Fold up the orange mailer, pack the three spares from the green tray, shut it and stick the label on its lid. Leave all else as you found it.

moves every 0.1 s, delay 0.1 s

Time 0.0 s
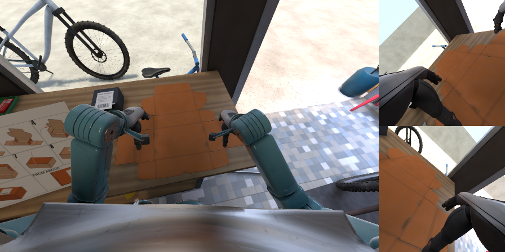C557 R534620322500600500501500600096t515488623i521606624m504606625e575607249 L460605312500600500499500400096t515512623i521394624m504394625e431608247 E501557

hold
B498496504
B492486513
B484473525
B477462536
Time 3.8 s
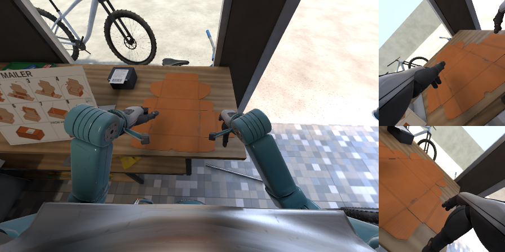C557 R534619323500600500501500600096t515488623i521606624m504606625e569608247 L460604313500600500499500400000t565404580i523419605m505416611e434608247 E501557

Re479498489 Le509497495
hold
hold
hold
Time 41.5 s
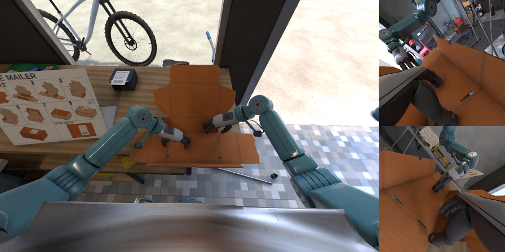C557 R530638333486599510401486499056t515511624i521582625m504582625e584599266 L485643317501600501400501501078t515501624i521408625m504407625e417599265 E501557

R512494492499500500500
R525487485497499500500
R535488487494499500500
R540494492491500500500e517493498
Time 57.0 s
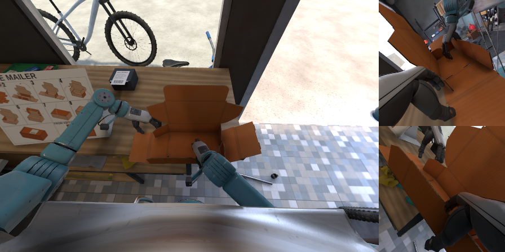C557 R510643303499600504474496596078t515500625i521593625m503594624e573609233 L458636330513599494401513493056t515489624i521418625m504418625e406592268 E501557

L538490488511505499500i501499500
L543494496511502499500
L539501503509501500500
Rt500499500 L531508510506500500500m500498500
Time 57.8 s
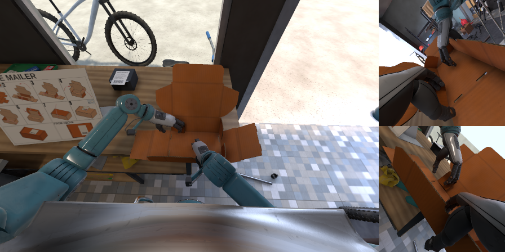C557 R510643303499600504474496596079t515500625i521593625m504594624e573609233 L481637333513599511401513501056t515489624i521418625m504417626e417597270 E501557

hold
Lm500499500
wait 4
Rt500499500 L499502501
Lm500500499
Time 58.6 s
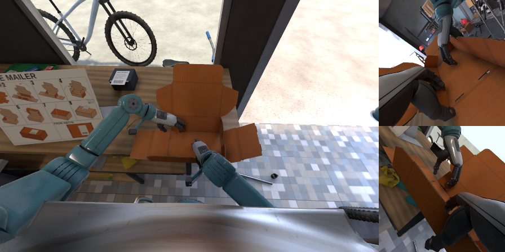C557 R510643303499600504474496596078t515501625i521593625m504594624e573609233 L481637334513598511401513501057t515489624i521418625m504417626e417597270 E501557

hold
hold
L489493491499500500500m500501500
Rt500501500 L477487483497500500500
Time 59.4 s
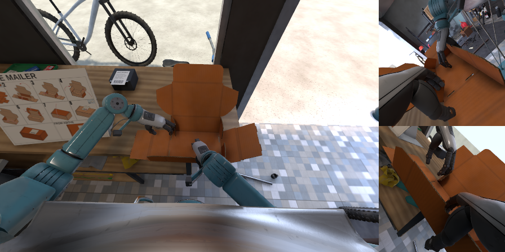C557 R510643303499600504474496596078t515500625i521593625m504594624e573609233 L466633327514599503401514500056t515489624i521418625m504418626e406594265 E501557

L450512478498500499500m501500500
L458515460502500499500
L467514450504500499500
Rt500499500 L474511448505500499500
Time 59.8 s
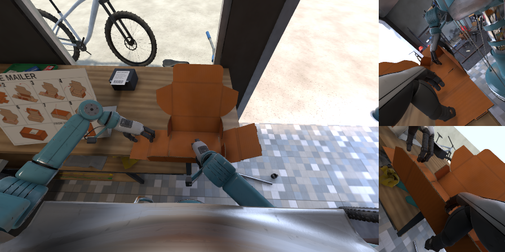C557 R510643303499600504474496596078t515500625i521593625m504594624e573609233 L447638315515599502401515499056t515489624i521418625m504418626e393591247 E501557

L485507449505500500500
L497504451505500500500
R501509497496499499500 L513502458506500501500e495493458
L525501470507500501500
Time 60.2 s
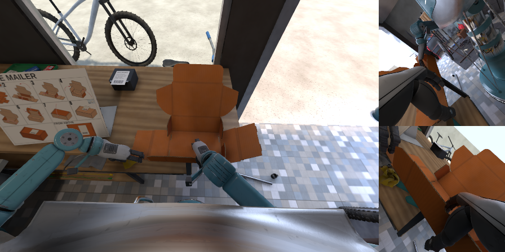C557 R510643303499600504474496596079t515500625i521593625m504594624e573609233 L442641294515598510401515500056t515489624i521418625m504418626e386586226 E501557

Rt500501500 L529501492507500501500
L525501513504500501500
R500509497 L516499529500500500500
L509498536495500500500
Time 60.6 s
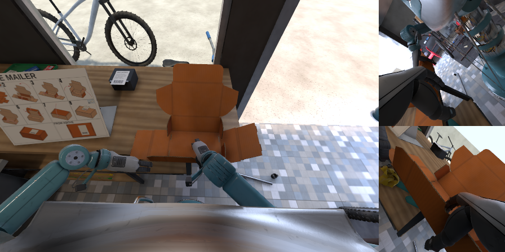C557 R510643303499600504474496596078t515500625i521593625m504594624e573609233 L453641293513597518401513501056t515489624i521418625m504418626e391591228 E501557

L512498536492500500500
Ri500499501m500499502 L518498533492500500500
Ri500500501m500500502 L526498526491500500500m499499500
L532498519490500500500
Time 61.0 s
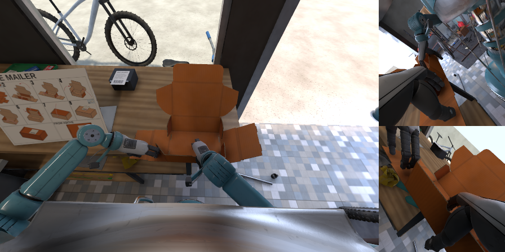C557 R510643303499600504474496596078t515500625i521593625m504594624e573609233 L459640307513599508401514500056t515489624i521418625m505418626e399596246 E501557

R501510497i501500500m501500502 L535499510489500500500m499499499
Rm501499502 L536500501490500500500
L531501492493500500500
Ri501500500m501499502 L526501487496499500500
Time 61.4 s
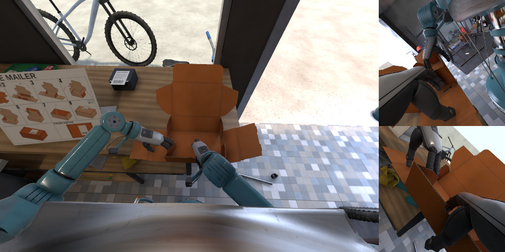C557 R510643303499600504474496596078t515500625i521593626m504594624e573609233 L474639309514599493401514499056t515489624i521418625m504417625e408599255 E501557

L519502485498499500500m500500501e510507492
L513502486499500500500i500499500
L506501492
Rm502499503 L502500498
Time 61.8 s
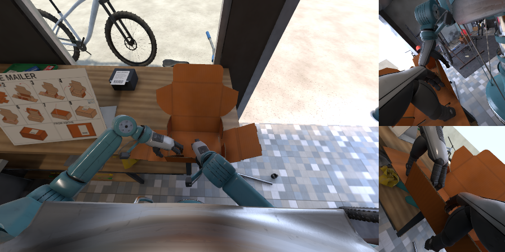C557 R510643303499600504474496596078t515500625i521594626m504594624e573609233 L481640304513599491401513497056t515489624i521419625m504417626e411602253 E501557

Li500498500
hold
Rt499500499
Li501497500
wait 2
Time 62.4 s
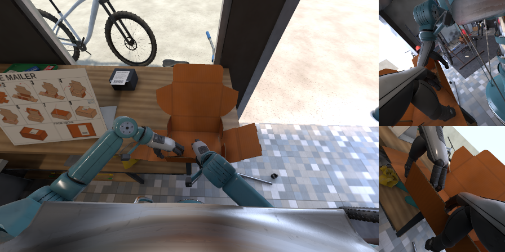C557 R510643303499600505474495596078t515500624i522594626m504593625e573609233 L481640303513599491401513497056t515489624i520419625m504417626e411602252 E501557

L500501500
Rt500500501 L496500508500502500500i501497501
L488500522501504500500
Rt500501501 L477499528503504500500i501498500
L468499521506502500500
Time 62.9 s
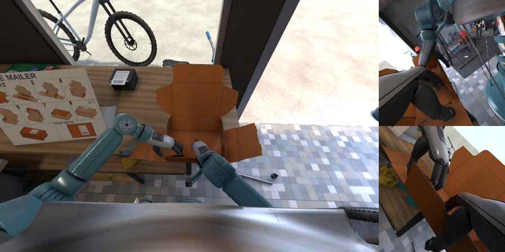C557 R510643303499600505474495596079t515499624i522594626m504594625e573609233 L478640309513599491401513501057t515489624i521415626m504417626e410600257 E501557

L460496510509500500500t500495500i500502500m500505500
L453491501511500500500i499509500
Rm501500501 L464477501512500502500t500495500i499504500m500506500
L489457505515500505500t500496500i500504500m500504500
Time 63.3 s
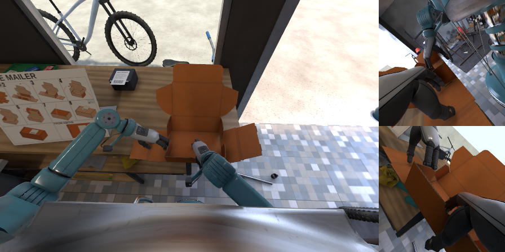C557 R510643303499600505474495596078t515500625i522594626m504593626e573609233 L460636313513599505401513504049t515485624i521420626m504422626e398595251 E501557

L516451516512499506500t500496500i500506500m500506500e503496518
L534461529504499506500t500496500i500505500m500506500
L541481536498499506500t500496500i500506500
L539502534496499505500t500496500i500505500
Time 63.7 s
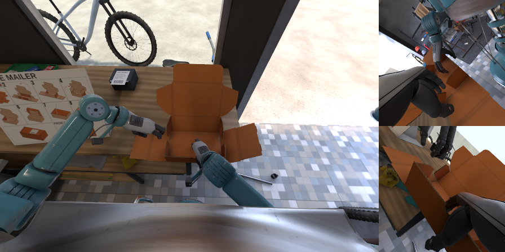C557 R510643303499600504474496596078t515501625i522594626m504594625e573609233 L468619322504598517400504504039t515481624i521426626m504428626e406593266 E501557

Rm501499502 L528525524497500503500t500499500i500502500
Rt500500499 L513547512498500501500t500495499i500504499m500502499
L502548503t500498500i500504500m500503500
L499528499t500496500i500506500m500505500
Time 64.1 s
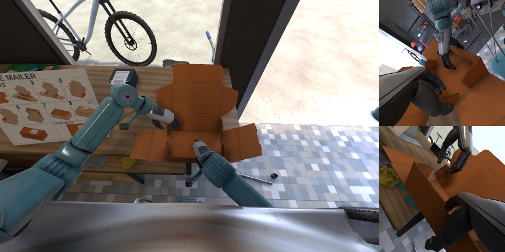C557 R510643303499600504474496596078t515501624i522594626m504594625e573609233 L477632330500599512400500503031t515477624i521431625m504430625e415596270 E501557

Lt500497500i500505500m500505500
Lt500496500i500506500m500505500
Rm501499503 Lt500496500i500506500m500505500
Rt500500501 Lt500496500i500505500m500505500
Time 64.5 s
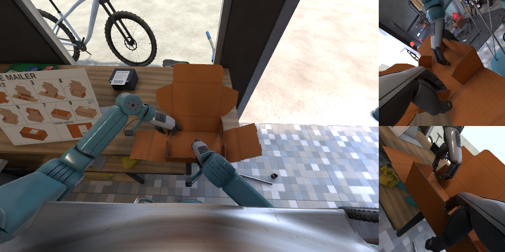C557 R510643303499600504474496596078t515500624i522594626m504594625e573609233 L477635329500599513400500503021t515473624i521437626m504436625e415596269 E501557

Lt500496500i500506500m500505500
Lt500496500i500506500m500505500
Lt500496500i500506500m500505500
Rt501500500 Lt499496500i500506500m500506500
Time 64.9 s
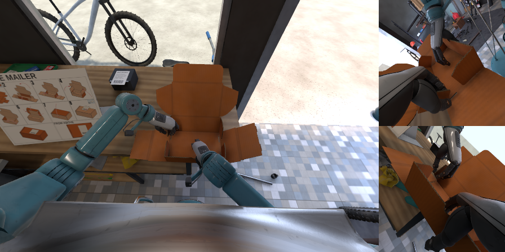C557 R510643303499600505474495596078t515500625i522594626m504593626e573609233 L477635329500599513400500503010t516468624i521444626m504443626e414596269 E501557

Lt499496500m500506500
Lt500495500i500503499
Lt500495500m500501499
Rm502500501 Lt501490497i499508497m500504498
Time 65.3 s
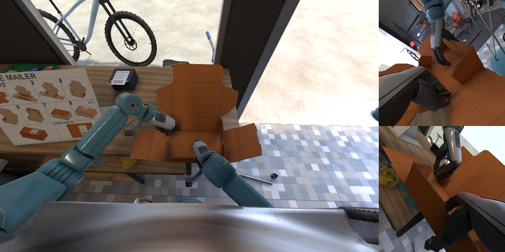C557 R510643303499600505474495596078t516500625i522594626m504593626e573609233 L477635329500599513400500503001t515465625i521449626m504448626e414596269 E501557

Rt500501500 Lt502481492i498515494m501508496
Lt503473487i498521490m501511494
Rt499501500
Rt499500500m501499502 Lt505473488m501510495
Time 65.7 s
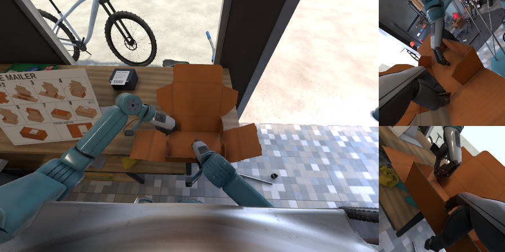C557 R510643303499600504474495596078t516501625i522594626m504594625e573609233 L477635329500599513400500503000t514463624i519451625m504449625e414596269 E501557

hold
hold
L500503497508499502500
L501506493515499503500
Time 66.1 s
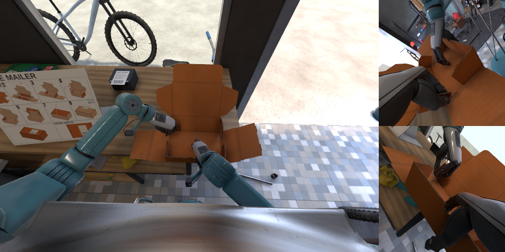C557 R510643303499600504474496596078t515500625i522594626m504594625e573609233 L477635329500599514400500503000t515463624i520452625m506449625e414597267 E501557

L501508491518499504500
L501508492518499504500
L501509493518499503500e496509470
L501509493518498503500
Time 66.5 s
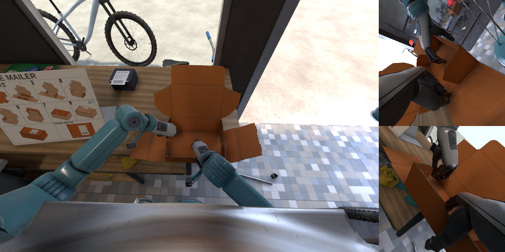C557 R510643303499600504474496596078t515500625i522594626m504594625e573609233 L477638327494592539400494500000t515463624i521452625m506449625e411600256 E501557

L501510494518498503500
L501510495518498503500
L501510496515498502500
L501509498510498502500
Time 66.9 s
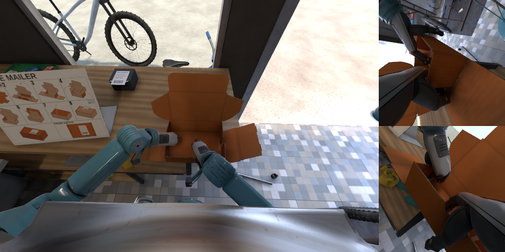C557 R510643303499600504474496596078t515500625i522594626m504594625e573609233 L478641325489578561401490495000t515463624i521452625m506450625e411603244 E501557

L500508499505499501500
Rt499500499m501499502 L499508500
Lt503472487i498517491
hold
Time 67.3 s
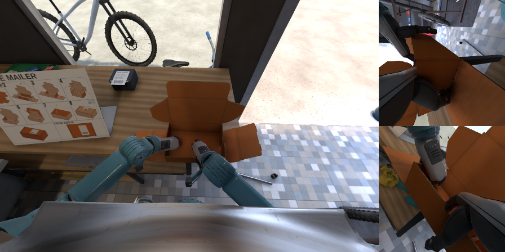C557 R510643304499600504474496596078t515501624i522594626m504594625e573609233 L478643325489573567401490494000t515464624i520452625m506450625e412604241 E501557

hold
Rt501500501 L498508500
Li498516492
R500503497
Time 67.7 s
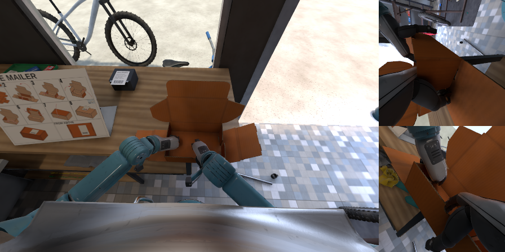C557 R510643304499600504474496596078t515500624i522594626m504594625e573609233 L478642325489573567401490493000t516464624i521452625m506450625e412604241 E501557

R500489497
R500471501496500500500e498500519
R502453508498503500500m500499500e499498533
R507452511497498500500t500505500i499495500m499498499e505494539
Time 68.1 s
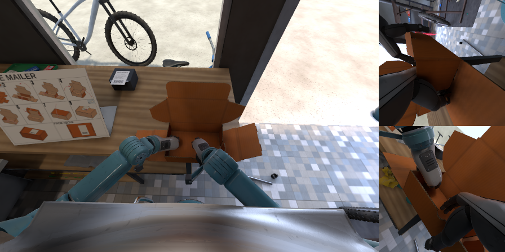C557 R510632304500600501475499597078t515501625i522594626m505593627e573609240 L478642325488574567401490494000t515464624i520452625m506450625e412604241 E501557

R513461513495486502500t500510500i499489500m499493499e516490537
R518468514494477502500t500510500m499490499
R519470514494474503500t500505500i500497500m500498499
R520472510495474504500t500499500i500499500m500499499
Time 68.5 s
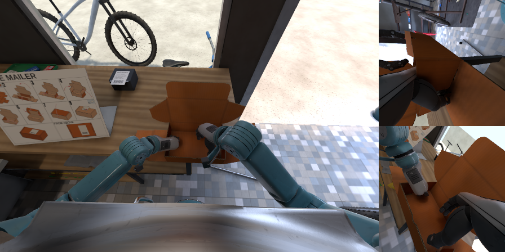C557 R517617309498600493450505586059t515510625i521584626m504585626e581604255 L478643325488574567401490494000t515464624i520452625m506450625e412604241 E501557

R524475504495474505500t500501500i500498500m500498500
R531482492497474506500t500512499i500491499m500493499
R540492477499475509500t500501500i500499500m500498500
R545498465501475511500t500504500i500498500m500498500
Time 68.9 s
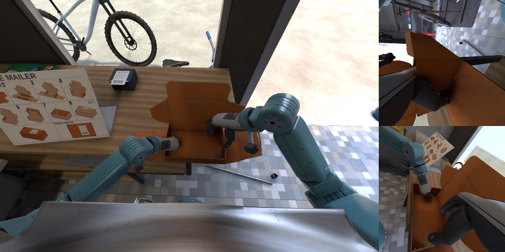C557 R530609305493599488421501562049t515516624i521579625m504581625e598597255 L478643324489574567401490494000t515464624i520452625m506450625e412604241 E501557

R547500462501476511500t500495500i500504500m500501500e551478447
R547501462501476511500e541475447
R547502462501476512500t500497500e532474450
R546506465504478509500e522477453
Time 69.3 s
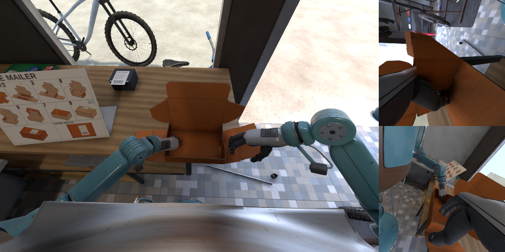C557 R550609290481597487406485530056t515511624i521582625m504582625e616587233 L478643325489574567401490494000t515464624i520452625m506450625e412604241 E501557

R544513471510482504500e512482455
R536522481515488498500e501490456
R526530493520497493500
R519534501522502490500
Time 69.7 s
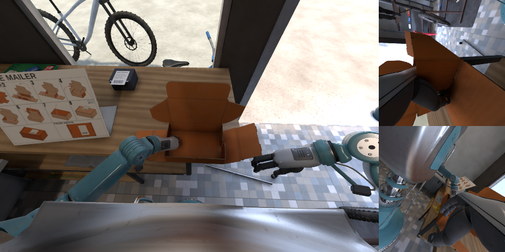C557 R565617283482598505402481510056t515511625i521583625m504582625e617583214 L478643325488574567401490494000t515464624i520452625m506450625e412604241 E501557

R517535504523504489500
R516534504524504489500
R516534504524505489500
R511528508521505489500
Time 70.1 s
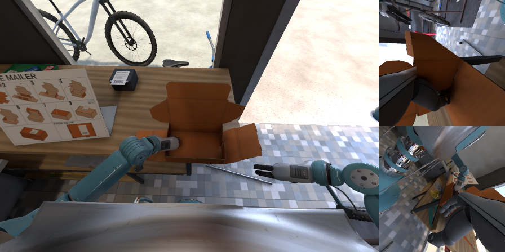C557 R573631286497592539401492512056t515511625i521583625m504582625e606585197 L478643325489574567401490494000t515464624i520452625m506450625e412604241 E501557

R503517514517506489500
R496508520513507490500
R493505522512507490500
R494503517509505493500 Lt503471487m499508496
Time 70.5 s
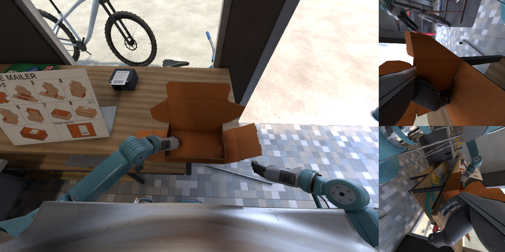C557 R573636294515580558402504520056t515511625i521583625m504582625e596590194 L478643325488574567401490494000t515464624i520452625m506450625e412604241 E501557

R497501508
R499500503501501499500
Lm500506497
hold
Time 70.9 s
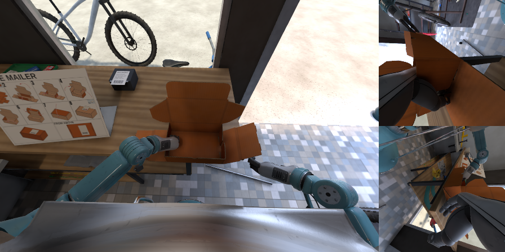C557 R572636296519577560403506523056t515511625i521583625m504582625e593591194 L478643325488574567401490494000t515464624i520452625m504450625e412604241 E501557

R499499501499499501500m500500501
R495490503499496503500e506501505
R491480505499493506500e513500511
R488478508496492509500
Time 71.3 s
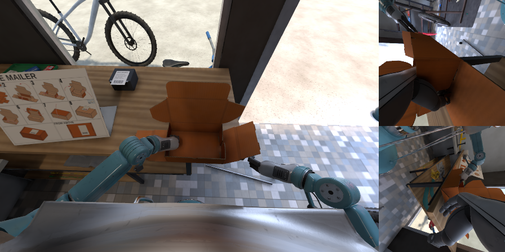C557 R570631297512579561402502517057t515511625i521583625m504582626e596591196 L478643325488574567401490494000t515464624i520452625m504450625e412604241 E501557

R487480510493491511500
R486483512492490512500m499500499
R485485513492490512500
R484486515491491512500
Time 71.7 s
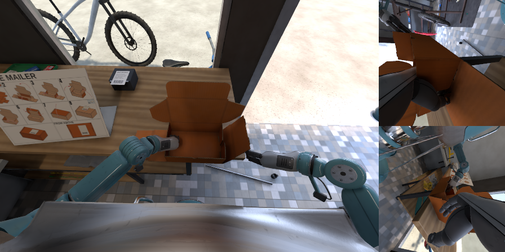C557 R563624301491585552401487504056t515511625i521583625m504582625e605592209 L478643325488574567401490494000t515464624i520452625m504450625e412604241 E501557

R484487517490492511500m500501500
R484489518488493509500
R485490518486494507500
R486490518485494505500
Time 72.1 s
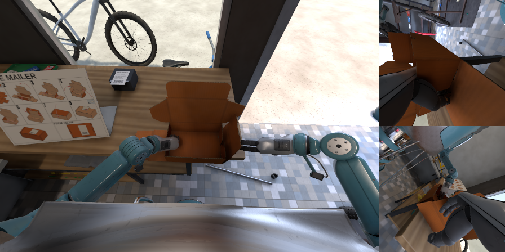C557 R556619307474590535404474497057t515511625i521583625m504582625e608594227 L478643325488574567401490494000t515464624i520452625m504450625e412604241 E501557

R485490518484494504500
R482490519483496501500
R478492520483499499500
R473496518485501497500
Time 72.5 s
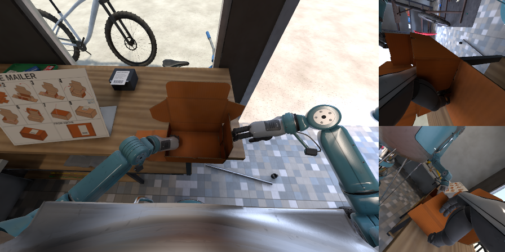C557 R548615313471595510404471499057t515511625i521583625m504582625e606594248 L478643325488574567401490494000t515464624i520452625m504450625e412604241 E501557

R469502513489501497500
R469509508
R472515504498500500500
R478519502500500502500
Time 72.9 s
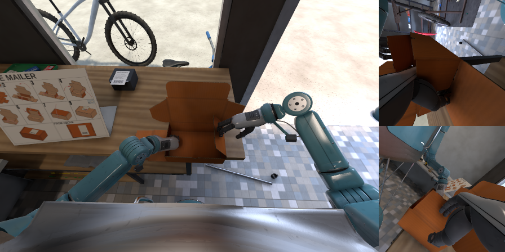C557 R536618317474597500404474502055t515511625i521580625m504582625e599596257 L478643325488574567401490494000t515464624i520452625m504450625e412604241 E501557

R483520502500500503500 Lt502470486i499516493m501505498
R488521501500500504500i500503501m501502501
R492520501501500504500e489508493
R496513500i501500500 Li498514493m500506496
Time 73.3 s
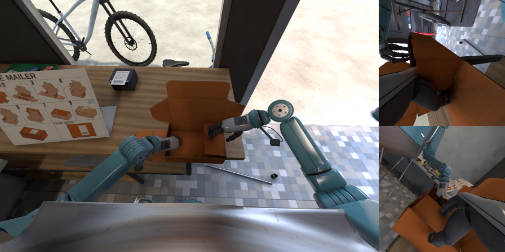C557 R530626317468595501405468502057t515511625i521583626m505583625e594599255 L478642325488573567401490493000t516464624i521452625m505450625e412604241 E501557

Ri500499500
R500501501t500501500i500501500 Li498513494m500506497
Rt500506500i500498500m499498500 Li497511495
hold
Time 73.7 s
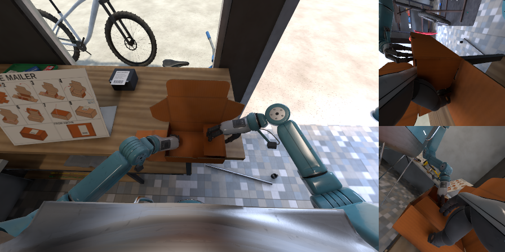C557 R530627317468595501405468502057t515512625i521583626m505583626e593600255 L478642325488573567401490493000t515463624i521451625m504449625e412604241 E501557

Li498515493
Rm500497500
R499505502503500497500t500508499i500497499m500496499
R499512503508500494500t500510499i500496500m500495499 Li497512495
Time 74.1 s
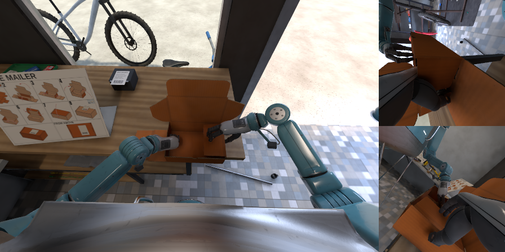C557 R530628317469595503405469501053t516514625i521580625m504582626e593600254 L478642325489572568401491493000t517463624i523452625m504450625e412604241 E501557

R498515503511501491500t500516498i500492499m500494499
R497514503512502488500 Lt502472488i495518491m501509495
R497513503512502487500t500509499i499496500m500499500
R497514503511502488500t500509499
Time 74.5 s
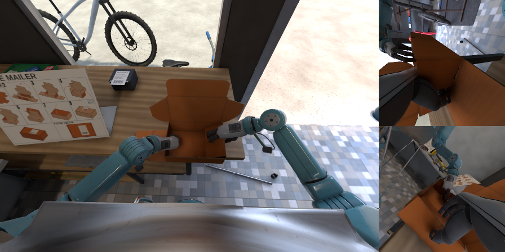C557 R531633319485597519401485499043t516518624i521575625m504577625e594600252 L478642325488573568401490493000t517464624i522453625m505451625e412604241 E501557

R497515502512503489500t500506499i499501500
R497516502513503489500t500504499i500501500m500501500
R498517501514503490500t500505499i500499500
R499518501514503491500t500507499i500497500m500499500
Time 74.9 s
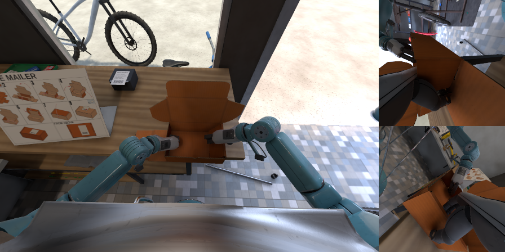C557 R531639320501593537400500502044t516519624i521577625m504578625e593602246 L478642325489573567401490494000t517464624i521453625m505451625e412604241 E501557

R500513501510503493500t500513498i500493499m500497499
R501507501t501513498i500493499
R501504501t501517497i500488498m500492499
R501503501t501516497
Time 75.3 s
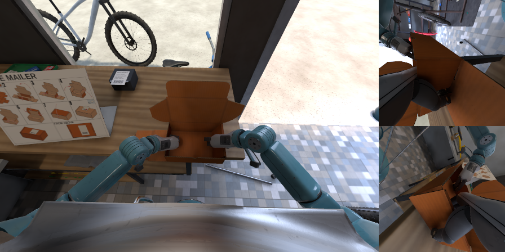C557 R532641321508589544400506505033t515525623i521572625m504574624e593603243 L478642325489573567401490494000t517464624i521453625m505451625e412604241 E501557

R501501501501501500500t501517496i500489498m500492499
R500500501t501519495i500490498m500494499
R500500501500501500500t501519495i500490498m500494500
R500499502500501499500t501520494i500488497m500495499
